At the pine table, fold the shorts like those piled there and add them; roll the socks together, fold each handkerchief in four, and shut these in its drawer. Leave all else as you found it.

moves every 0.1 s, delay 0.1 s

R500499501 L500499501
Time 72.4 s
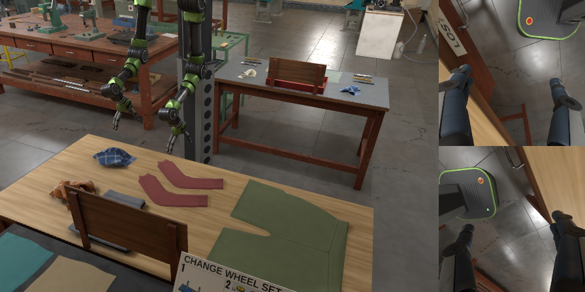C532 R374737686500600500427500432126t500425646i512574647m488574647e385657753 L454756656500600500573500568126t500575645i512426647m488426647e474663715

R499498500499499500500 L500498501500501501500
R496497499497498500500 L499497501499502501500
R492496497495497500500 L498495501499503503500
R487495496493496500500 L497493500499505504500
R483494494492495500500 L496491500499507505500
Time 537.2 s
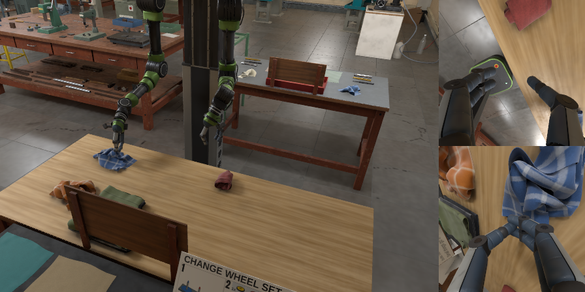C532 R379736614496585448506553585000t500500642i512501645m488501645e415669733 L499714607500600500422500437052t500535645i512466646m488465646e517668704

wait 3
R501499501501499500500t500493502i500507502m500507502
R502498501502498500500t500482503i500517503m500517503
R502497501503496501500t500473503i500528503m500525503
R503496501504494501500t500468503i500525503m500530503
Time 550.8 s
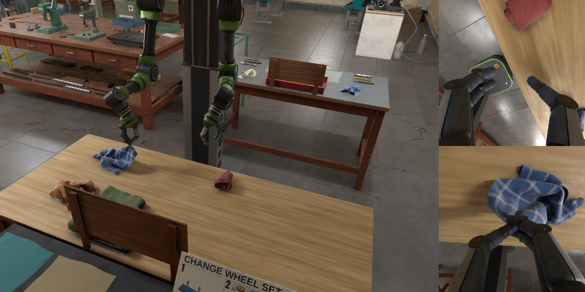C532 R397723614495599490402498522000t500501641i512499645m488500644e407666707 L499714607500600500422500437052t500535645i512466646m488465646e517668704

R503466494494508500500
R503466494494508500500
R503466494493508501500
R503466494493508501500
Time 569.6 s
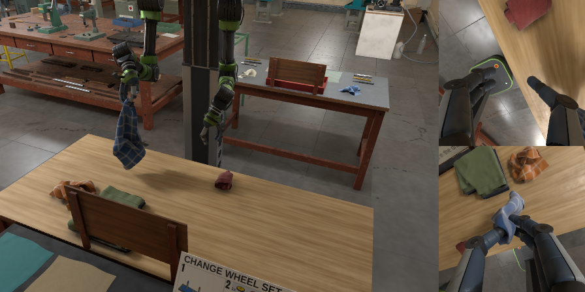C532 R402662600485592462422513562000t500492645i512503647m488503647e408664700 L499714607500600500422500437052t500535645i512466646m488465646e517668704

R500471495495502501500
R499474496496501501500
R499478497496501501500
R499482497
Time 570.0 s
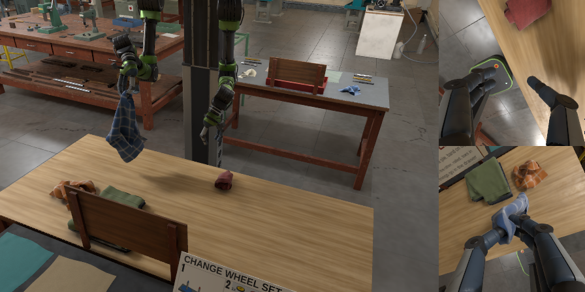C532 R402652598483589458423515562000t500492645i512503647m488503647e408663695 L499714607500600500422500437052t500535645i512466646m488465646e517668704

R500486498498501500500
R500489499498501500500
R500493500
hold
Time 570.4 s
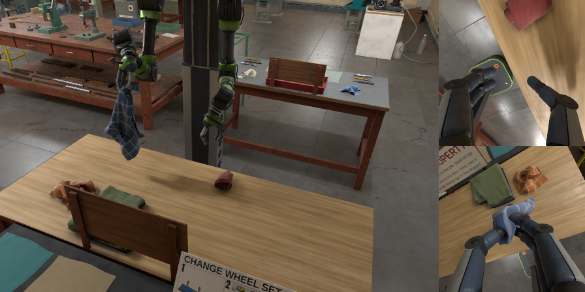C532 R402648597483588456424516563000t500492645i512503647m488503647e408662693 L499715607500600500422500437052t500535645i512466646m488465646e517668704

hold
hold
hold
hold
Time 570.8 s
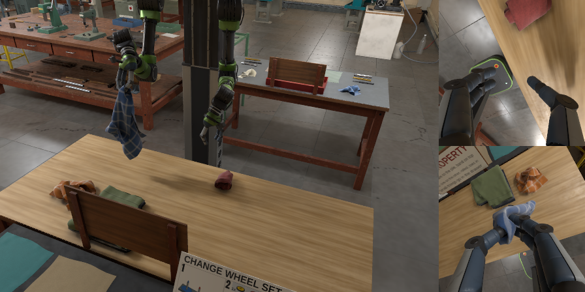C532 R402647596482588455424517563000t500492645i512503647m488503647e408662693 L499714607500600500422500437052t500535645i512466646m488465646e517668704

hold
hold
hold
hold
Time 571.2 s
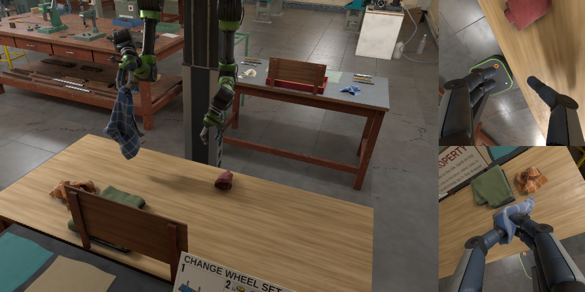C532 R402647596482588455424517563000t500492645i512503647m488503647e408662693 L499714607500600500422500437052t500535645i512466646m488465646e517668704

hold
hold
hold
hold
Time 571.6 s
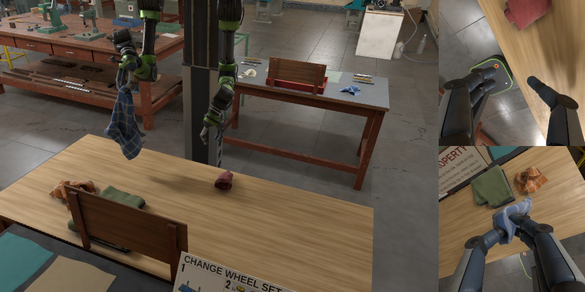C532 R402647596482588455424517563000t500492645i512503647m488503647e408662693 L499714607500600500422500437052t500535645i512466646m488465646e517668704

hold
hold
hold
hold
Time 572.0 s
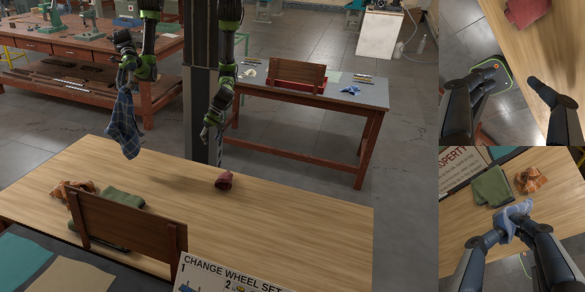C532 R402647596482588455424517563000t500492645i512503647m488503647e408662693 L499714607500600500422500437052t500535645i512466646m488465646e517668704

hold
hold
hold
hold
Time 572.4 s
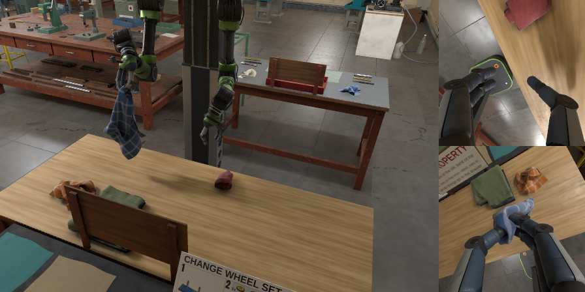C532 R402647596482588455424517563000t500492645i512503647m488503647e408662693 L499714607500600500422500437052t500535645i512466646m488465646e517668704

hold
hold
hold
hold
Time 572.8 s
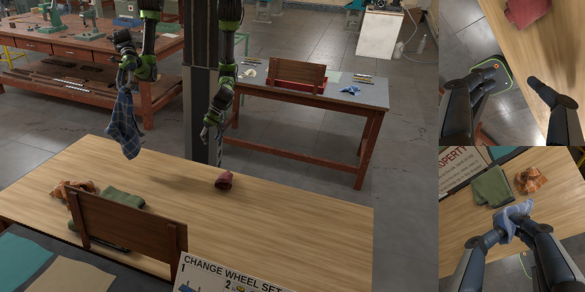C532 R402647596482588455424517563000t500492645i512503647m488503647e408662693 L499714607500600500422500437052t500535645i512466646m488465646e517668704

hold
hold
hold
hold
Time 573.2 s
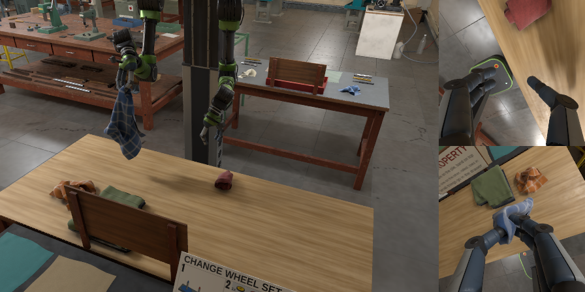C532 R402647596482588455424517563000t500492645i512503647m488503647e408662693 L499714607500600500422500437052t500535645i512466646m488465646e517668704

hold
hold
hold
hold
hold
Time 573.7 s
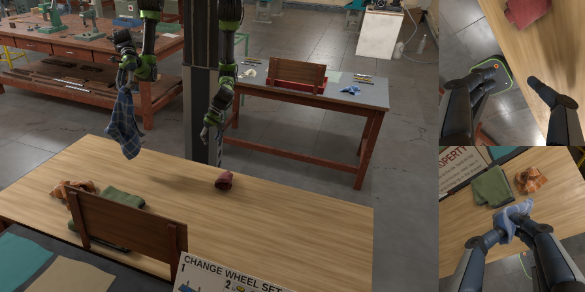C532 R402647596482588455424517563000t500492645i512503647m488503647e408662693 L499714607500600500422500437052t500535645i512466646m488465646e517668704

hold
hold
L499499501499501500500t500504500i500496500m500497500
L497498501498502501500
L495498501497504501500
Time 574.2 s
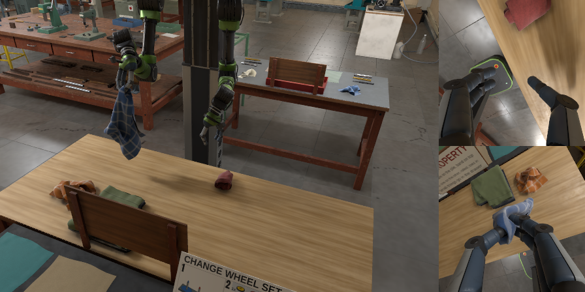C532 R402647596482588455424517563000t500492645i512503647m488503647e408662693 L498714607500600499422499438057t500537645i512464646m488464646e517668704

L494498501495506502500
L492497501494507502500
L491496501493508503500
L489496501492510503500
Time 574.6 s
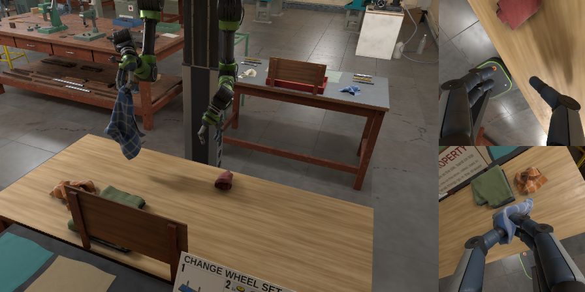C532 R402647596482588455424517563000t500492645i512503647m488503647e408662693 L496714607497600493417494444059t500539645i512462646m488463646e518668706

L487496501491512503500
L485496501490513504500
L484495501489514504500
L483494500488515505500
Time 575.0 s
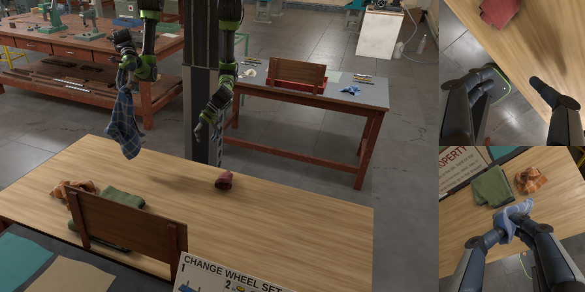C532 R402647596482588455424517563000t500492645i512503647m488503647e408662693 L491712606491598483410484459059t500539645i512462646m488463646e518667709

L482494501487516505500
L482494501487516505500
L482495501487516505500
L482495500487516505500
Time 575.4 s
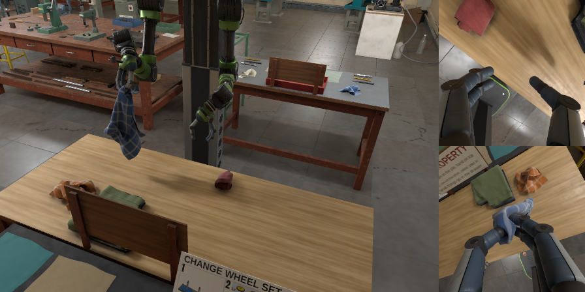C532 R402647596482588455424517563000t500492645i512503647m488503647e408662693 L484710606481594470405474480059t500539645i512462646m488463646e518667712

L482495500487516505500
L483495500487516505500
L483495500487516505500
L483495500487517505500
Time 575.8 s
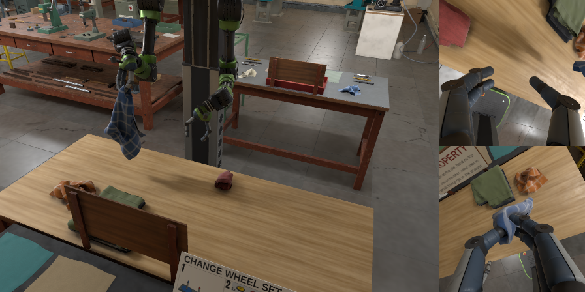C532 R402647596482588455424517563000t500492645i512503647m488503647e408662693 L478709605469587461405467503059t500539645i512462646m488463646e518667713

L482495500487517505500
L482494500487516505500
L482494500487516505500
L482495500487516505500
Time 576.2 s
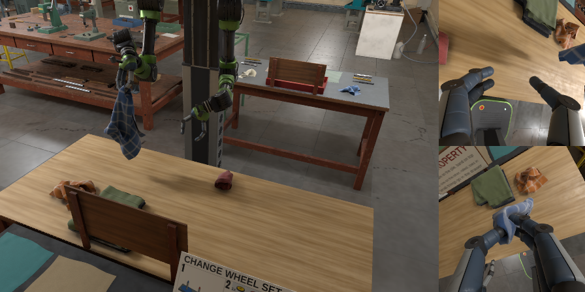C532 R402647596482588455424517563000t500492645i512503647m488503647e408662693 L471707605456578456410464527059t500539645i512462646m488463646e518667711

L483495499487517505500
L483495499487516505500
L483495499487516505500
L482495500487516504500
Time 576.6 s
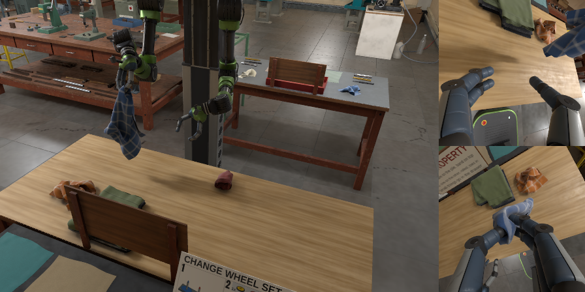C532 R402647596482588455424517563000t500492645i512503647m488503647e408662693 L465705605443568454420465549059t500539645i512462646m488463646e518668708

L482495500487517504500
L482495500487517504500
L482494499488517505500
L483495499488516505500
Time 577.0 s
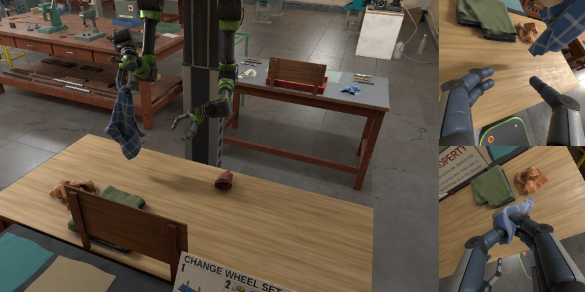C532 R402647596482588455424517563000t500492645i512503647m488503647e408662693 L458703604430558457434471569059t500539645i512462646m488463646e518669702

L483494498487516505500
L482495499487516505500
L482495499487516505500
Rt500528483 L482495499488516504500
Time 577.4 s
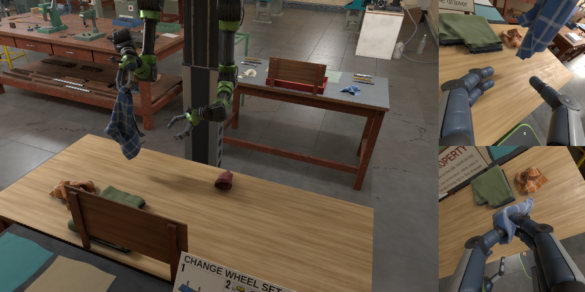C532 R402647596482588455424517563000t500492645i512503647m488503647e408662693 L452701604419547464450479584059t500539645i512462646m488463646e517669694

L483495499488516504500
L484495499489515504500
L486496499490513504500
L487496499491512503500
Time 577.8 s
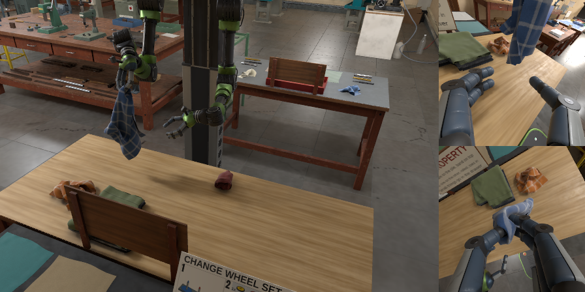C532 R402647596482588455424517563000t500492645i512503647m488503647e408662693 L446700603411538473467489594059t500539645i512462646m488463646e516669686

L489496499492510502500
L490496499493509502500
L492497500494507502500
L494498500495506502500
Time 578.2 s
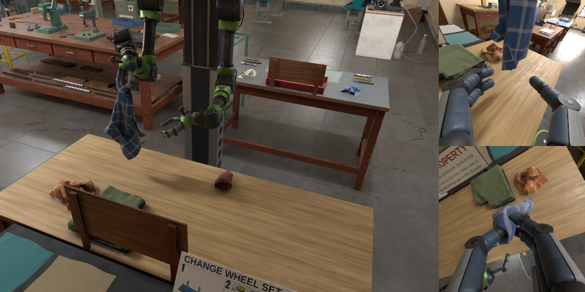C532 R402647596482588455424517563000t500492645i512503647m488503647e408662693 L442698603408533480478497598059t500539645i512462646m488463646e515669681

L495498501496504501500
hold
L499499501499501500500
hold
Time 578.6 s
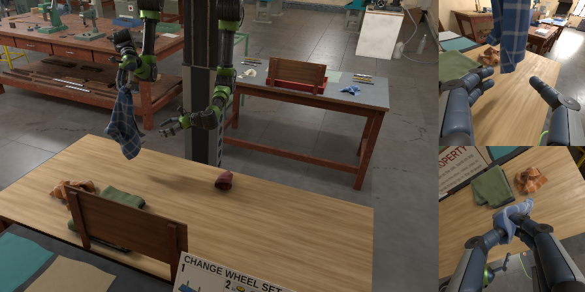C532 R402647596482588455424517563000t500492645i512503647m488503647e408662693 L441698603407531483482500598059t500539645i512462646m488463646e514669679

hold
L498499500500501500500t500496500i500504500m500504500
L495499499500502500500t500488500i500512500m500511500
L491500497500504501500t500493499i500505500m500505500
L488500495500505501500t500498500
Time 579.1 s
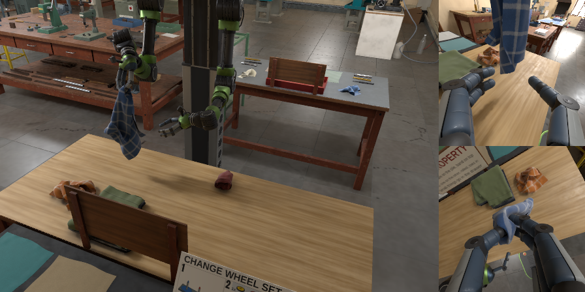C532 R402647596482588455424517563000t500492645i512503647m488503647e408662693 L440698602406531484483500599047t500532646i512468647m488468646e514668677

L485501494500506501500t500496500i500505500m500504500
L483501494500507501500t500490498i500509499m500508499
L482501495500507501500t500497500i500503500m500502500
L481501496500508501500t500494499i500505499m500504499
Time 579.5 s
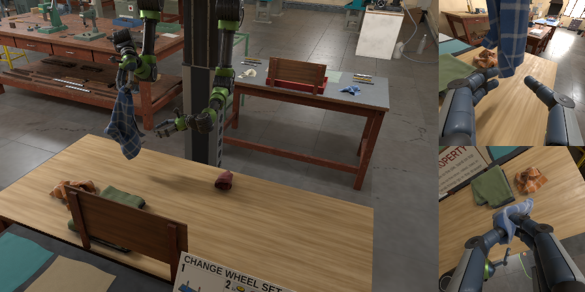C532 R402647596482588455424517563000t500492645i512503647m488503647e408662693 L434699600405530491491500600034t500525644i512474646m488474646e511667669

L481502497500508501500t500502501i500499500m500500501
L480502498500507501500t500502501
L480502499500506500500i500499501
L480503500499504500500
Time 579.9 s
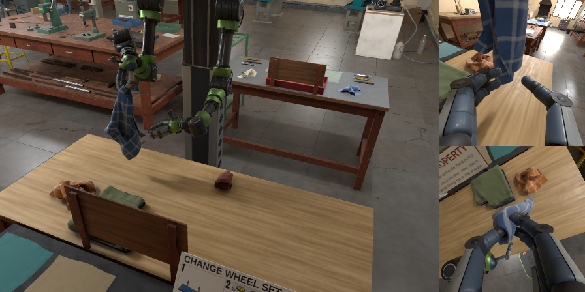C532 R402647596482588455424517563000t500492645i512503647m488503647e408662693 L427700599404529500500499600035t500526645i512474646m488474647e507664661

L481504501
L482504502
L483505503500500500500
L485504504
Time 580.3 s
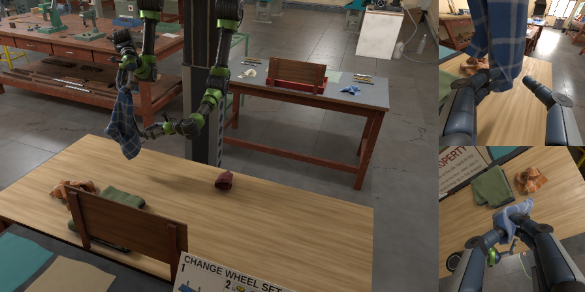C532 R402647596482588455424517563000t500492645i512503647m488503647e408662693 L421701599404529502502500600036t500527646i512474647m488474647e504663658

L488504503
L491502503
hold
hold
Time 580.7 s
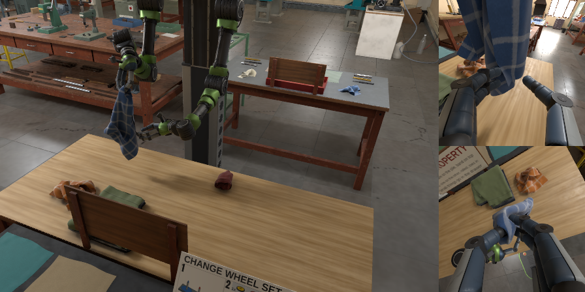C532 R402647596482588455424517563000t500492645i512503647m488503647e408662693 L416703600404528502503500600036t500527646i512474647m488474647e502662658

hold
hold
hold
hold
